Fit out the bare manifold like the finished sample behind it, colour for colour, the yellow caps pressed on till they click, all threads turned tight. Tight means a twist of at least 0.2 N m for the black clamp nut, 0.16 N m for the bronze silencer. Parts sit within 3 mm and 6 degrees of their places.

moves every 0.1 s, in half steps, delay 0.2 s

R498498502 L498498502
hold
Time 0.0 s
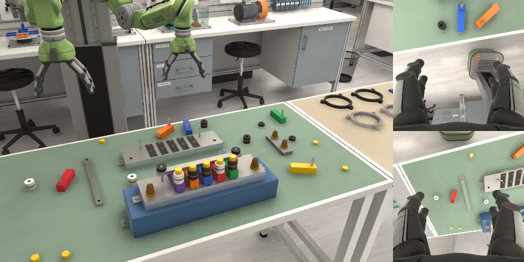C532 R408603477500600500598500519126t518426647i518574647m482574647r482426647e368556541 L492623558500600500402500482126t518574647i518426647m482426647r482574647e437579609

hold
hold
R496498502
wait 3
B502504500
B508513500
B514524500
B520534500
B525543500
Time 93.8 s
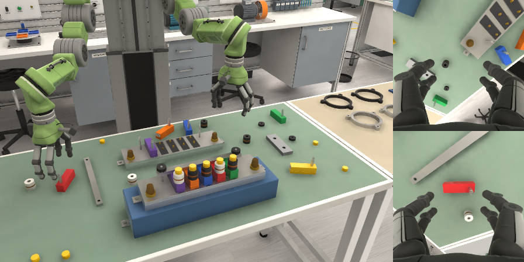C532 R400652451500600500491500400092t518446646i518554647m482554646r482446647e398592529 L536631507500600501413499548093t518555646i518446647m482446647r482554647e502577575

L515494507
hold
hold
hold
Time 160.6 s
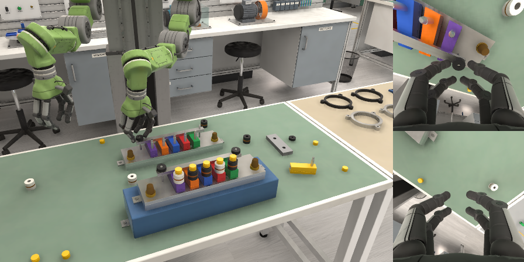C532 R397629476501600500456500410029t518478646i518523646m482522646r482477646e397579552 L454649490489599510429499430034t518526647i518477647m482486646r482514646e483593557

hold
L502496502
L502484502
L504466502500498500500
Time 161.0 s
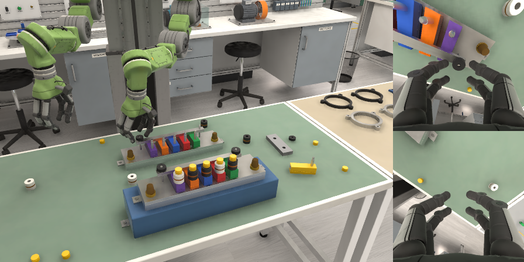C532 R397629476501600500456500410029t518478646i518523646m482522646r482477646e397579552 L454649490489599510429499430038t518527647i518473647m482474647r482526647e483594557

L520448505502484500500
L541442507502468500500
L569466511500448500500
L591494513500430500500
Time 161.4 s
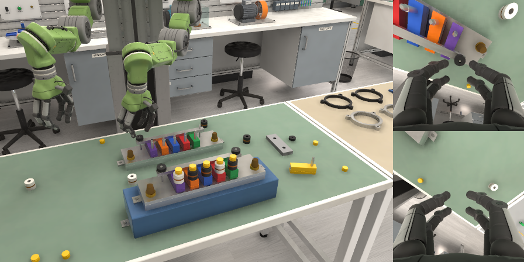C532 R397629476501600500456500410029t518478646i518523646m482522646r482477646e397579552 L456642490489599510432499426038t518527647i518473647m482474647r482526646e484591557

L601508513500422502500
L603510510500420500500
L605512512502420500500
L603510512502422500500
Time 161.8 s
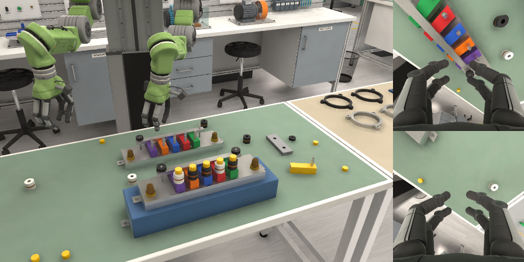C532 R397629476501600500456500410029t518478646i518523646m482522646r482477646e397579552 L471638492485599504467499406038t518527647i518473647m482474647r482526646e491591565

L605508510500422498500
L607510512500422498500
L609510514500422500500
L609510514502420500500
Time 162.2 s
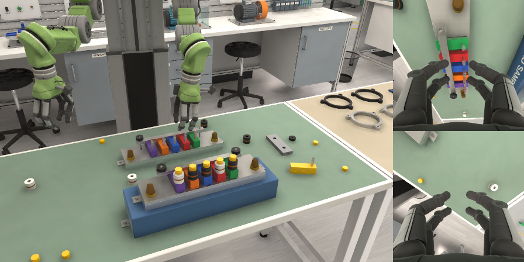C532 R397629476501600500456500410029t518478646i518523646m482522646r482477646e397579552 L494641493484599496527500404038t518527647i518473647m482474647r482526646e496592572

L611510514502420498500
L611508514500422498500
L614508518500422498500
L614508520500422498500
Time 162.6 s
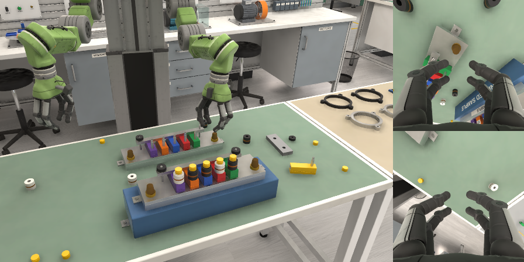C532 R397629476501600500456500410029t518478646i518523646m482522646r482477646e397579552 L521643496490599488582501442038t518527647i518473647m482474647r482526646e500592575

L612508520500422498500
L612510522502420498500
L612510522502420498500
L614508522500422498500
